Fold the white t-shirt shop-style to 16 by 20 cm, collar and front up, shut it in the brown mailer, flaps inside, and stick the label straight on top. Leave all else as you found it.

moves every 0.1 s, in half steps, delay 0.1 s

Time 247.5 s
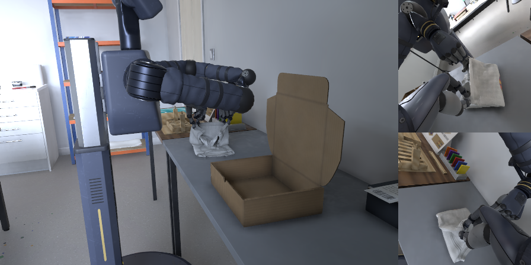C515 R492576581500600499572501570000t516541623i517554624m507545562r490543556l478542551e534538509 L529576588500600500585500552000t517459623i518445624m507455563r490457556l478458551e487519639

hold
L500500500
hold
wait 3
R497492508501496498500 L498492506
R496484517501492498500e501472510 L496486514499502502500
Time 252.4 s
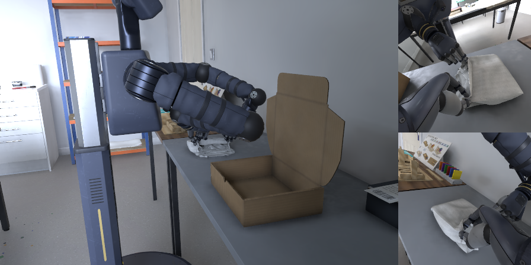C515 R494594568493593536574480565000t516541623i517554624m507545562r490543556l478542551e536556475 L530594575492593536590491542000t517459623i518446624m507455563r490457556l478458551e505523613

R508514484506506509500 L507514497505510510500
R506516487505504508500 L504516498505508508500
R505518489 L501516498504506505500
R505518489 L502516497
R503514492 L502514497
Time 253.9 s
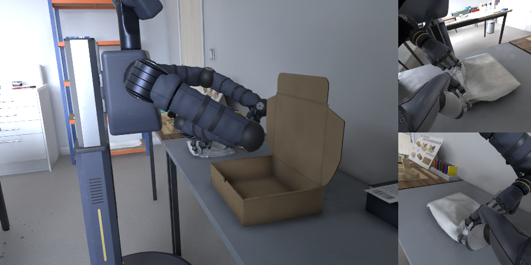C515 R496600564489591540577482561007t515531625i515563626m507543571r490541565l478539557e534559466 L532599574488591540594496535008t515470625i515437625m507456572r490460565l479461558e508527606

Rm499500502 Lm500500502r500500501
R501498498t500499500i500502500m499500502l500500501 Lt500501500i500498500
R502498497t500498500m500500502 L502498497
R503496492i500501500e505492492 L504496490
R502494485e505490484 L504494483
R506492480t500499500i500501500l501499501e505488477 L506490480t500502500i500499500
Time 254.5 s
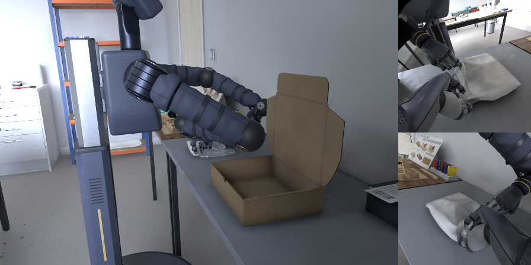C515 R496599562489591541577482561010t515529624i515565626m507543574r490541566l478540559e535558465 L532599572488591540594497535010t515470624i515435625m507456574r490460566l478461560e508527605

R508486477e506486473 L508486477
R506478475t501495500i500505500e506482475 L506478475t500505500i500495500
R507468478t500495500e510478480 L506468480
R504460486t500494500i500506500e511476490 L504460486t500507500i500492500
R503456492t500494500i500507500e511476498 L501456491t500507500i500494500
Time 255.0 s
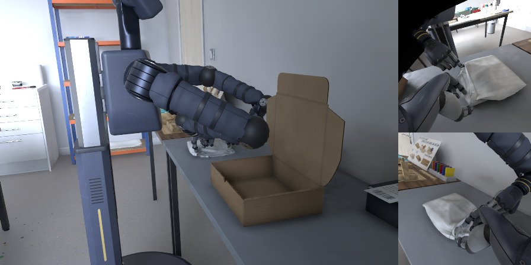C515 R498593556489591541577482561017t515524624i515569626m507543574r490541566l479539560e537553459 L534593566488591541594496535017t515475624i515431625m507456574r490460566l478461560e510524601

R500466496500500500500t500495500e508480503 L500466496
Re505490503 L500484500
R500498500
hold
hold
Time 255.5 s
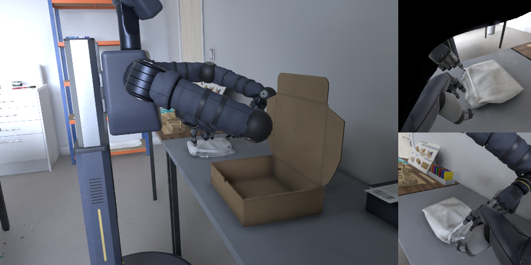C515 R499587555489591541577482561026t515519624i515575626m507543574r490541566l479539560e538550459 L534587566488591540594496535026t515481624i515425625m507456574r490460566l478461560e510521601

R499498502499494497500i499499500 L499500502499492497500
R498498503498490496500t500501500 L501500503496486495500t500498500
R498498506494484494500i500499500 L501498506495480492500t500494499i500505499m500500499r500500499l501500499
R498498506494480491500t500502500i500498500 L501498506495474490500t500498500i500502500m499500500r501500500l501500500
R497498505494478491500 L501498506493472488500t500494499i500506499m500500499r500500499l501500499e488490537
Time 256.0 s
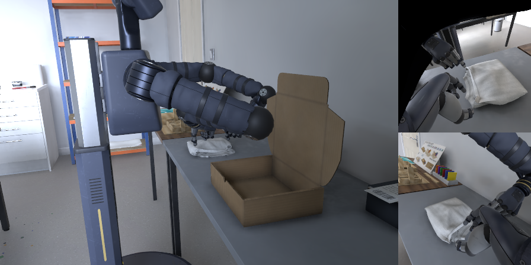C515 R498587556488592537570481569024t515519624i515575626m507543574r490541566l479539560e540546460 L534587566488592537588493546021t515478624i515428625m507456574r490460565l479461559e508521607

R497498505492478490500i500498500 L501498506493472488500t500501501i500500501m500500501r500500501l500500501
R497496505492478490500t500501500 L501498506493472488500t500496500i500504500m500500499r499500500l500499500
R498496506494478491500i500498500e510464506 L501498506493472488500t500501500i500499500m500500501r500500501l500500501
R498498506494478491500t500502500 L501498506495472490500t500501500
R498498503494478491500t500501500i500498500 L501498506495472490500t500501500
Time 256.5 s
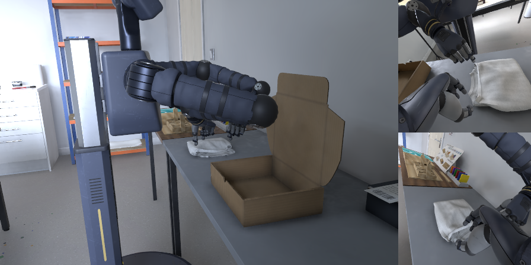C515 R498586557490595528552481583022t515521624i515572626m507543574r490541566l479539560e543537462 L535586567489595528571488569018t515476624i516430625m506457574r490460566l479461560e503519618

R498498503494478491500t500502500 L501500506494472487500
R497498505495478490500t500501500i500498500 L501498506494474487500i500501500
R498498506494478491500t500502500e505460518 L498498506493474488500t500494499i500505499m500500499r500500499l500500499e475494536
R498500506493478493500 L496502507494472491500t500499500i500501500
R500504507493478493500 L494506506493470493500t500493499i500505499
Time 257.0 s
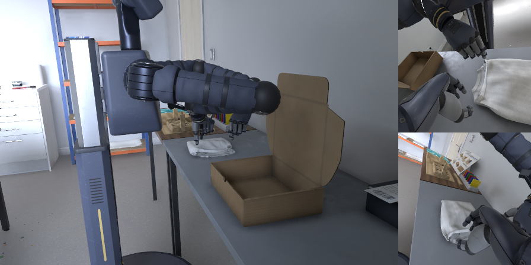C515 R497586558494598521532483593018t515523625i515570626m507543574r490541566l479539560e545528465 L535586568493598521549485586015t515474624i516432624m506457574r490460566l479461560e496518629

R502506508494478494500 L492506505493470496500t500502501i500499501m500500501
R502506508493478496500 L491508506493472496500t500497500i500502500m499500500
R502508508493478496500 L491508506494472494500t500504501i500498501r500500501e470498533
R502508508493478496500 L490508508494470494500i499498500
R502508508493478496500 L490508508494470494500i499499500m500500501
